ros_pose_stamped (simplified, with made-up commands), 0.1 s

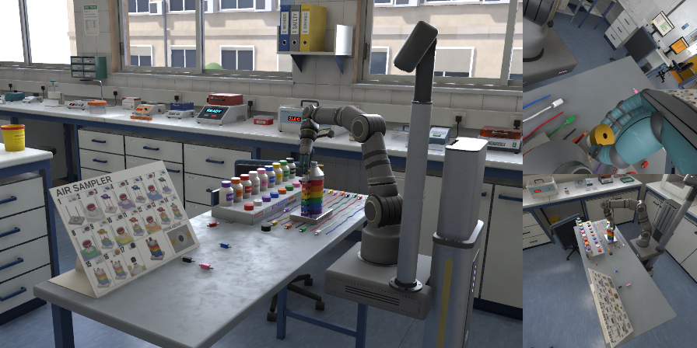R 389 -118 196, 0 0 -100, -18 98 0, 22, tips 13 21 104, 18 56 105, 4 55 105. Base. Camera -365 1462 606, 50 -83 -24, -86 -52 1
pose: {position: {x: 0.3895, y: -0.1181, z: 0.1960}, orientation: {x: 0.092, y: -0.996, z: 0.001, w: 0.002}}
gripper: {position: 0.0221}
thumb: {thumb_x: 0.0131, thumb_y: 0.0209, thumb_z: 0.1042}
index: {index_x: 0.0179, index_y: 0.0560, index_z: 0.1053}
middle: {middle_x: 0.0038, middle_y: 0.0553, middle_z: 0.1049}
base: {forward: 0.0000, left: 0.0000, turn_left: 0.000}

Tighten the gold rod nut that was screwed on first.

pose: {position: {x: 0.3897, y: -0.1183, z: 0.1955}, orientation: {x: -0.007, y: -1.000, z: 0.001, w: 0.002}}
gripper: {position: 0.0071}
thumb: {thumb_x: 0.0140, thumb_y: 0.0378, thumb_z: 0.0997}
index: {index_x: 0.0170, index_y: 0.0434, index_z: 0.1018}
middle: {middle_x: 0.0037, middle_y: 0.0483, middle_z: 0.1029}
base: {forward: -0.0001, left: -0.0001, turn_left: 0.000}
